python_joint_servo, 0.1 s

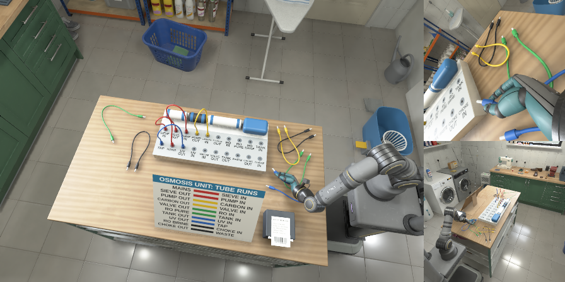R joints -10 39 18 112 -89 65 -95, 524 16 46, 92 -36 -17, -38 -64 -66, 3, tips 13 28 105, 13 50 106, 5 38 53. Torso joints 566. Base. Camera 790 469 1191, 5 -45 -89, -99 -14 2
arm.servo_j([-0.168, 0.685, 0.310, 1.963, -1.551, 1.143, -1.650])
arm.gripper.move(0.003)
arm.move_thumb(0.013, 0.028, 0.105)
arm.move_index(0.013, 0.050, 0.106)
arm.move_middle(0.005, 0.038, 0.053)
torso.move(0.566)
base.move(0.000, 0.000, 0.000)

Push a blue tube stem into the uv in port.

arm.servo_j([-0.171, 0.691, 0.321, 1.917, -1.498, 1.148, -1.413])
arm.gripper.move(0.000)
arm.move_thumb(0.015, 0.039, 0.101)
arm.move_index(0.015, 0.037, 0.102)
arm.move_middle(0.005, 0.038, 0.052)
